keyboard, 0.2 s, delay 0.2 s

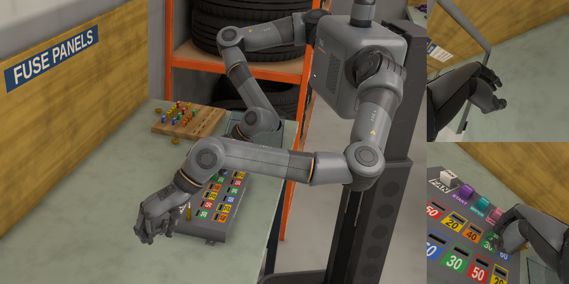R 50 802 1343, -5 100 0, -96 -5 27, 20, tips 16 28 123, 25 65 125, 6 64 124, -13 42 60. L -86 704 889, 1 100 -1, 94 -1 34, 30, tips 17 -24 124, 26 -70 125, 6 -70 124, -13 -40 67. Base. Camera 872, 2 46 89, 100 -5 0

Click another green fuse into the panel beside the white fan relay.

R> a9 r25 w29 z4
